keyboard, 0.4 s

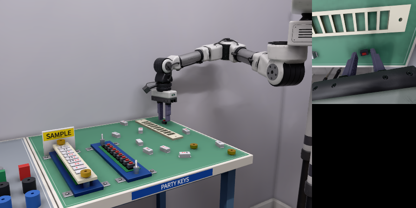R 33 338 1220, 1 100 -2, -67 2 74, 33. Base. Camera 1186, 0 22 98, 100 1 0

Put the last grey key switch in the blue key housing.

> f7
